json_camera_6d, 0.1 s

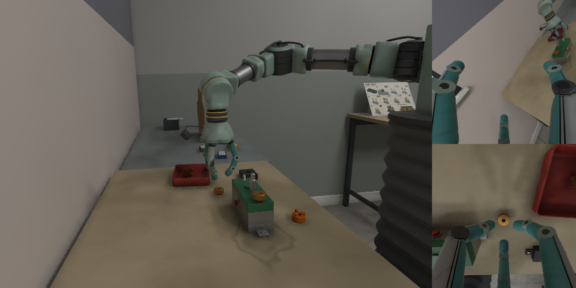R 6 81 827, 3 97 23, 38 -22 90, 38, tips 0 -27 147, 23 14 147, -23 13 147. L 272 -43 209, -89 2 46, 46 0 89, 142, tips 0 82 147, 71 -41 147, -71 -41 147. Base. Camera 337, -2 -97 -23
{"right": {"position": [0.006, 0.081, 0.827], "rotation": [-0.926, -0.063, 0.372, 0.376, -0.223, 0.899], "gripper": 0.038, "thumb": [0.000, -0.027, 0.147], "index": [0.023, 0.014, 0.147], "middle": [-0.023, 0.013, 0.147]}, "left": {"position": [0.272, -0.043, 0.209], "rotation": [-0.018, -1.000, 0.011, 0.461, 0.001, 0.887], "gripper": 0.142, "thumb": [0.000, 0.082, 0.147], "index": [0.071, -0.041, 0.147], "middle": [-0.071, -0.041, 0.147]}, "base": [0.000, 0.000, 0.000]}

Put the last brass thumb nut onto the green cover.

{"right": {"position": [0.007, 0.092, 0.830], "rotation": [-0.928, -0.070, 0.365, 0.372, -0.219, 0.902], "gripper": 0.037, "thumb": [0.000, -0.027, 0.147], "index": [0.023, 0.014, 0.147], "middle": [-0.024, 0.013, 0.147]}, "left": {"position": [0.272, -0.043, 0.209], "rotation": [-0.018, -1.000, 0.010, 0.461, 0.001, 0.887], "gripper": 0.142, "thumb": [0.000, 0.082, 0.147], "index": [0.071, -0.041, 0.147], "middle": [-0.071, -0.041, 0.147]}, "base": [0.000, 0.000, 0.000]}
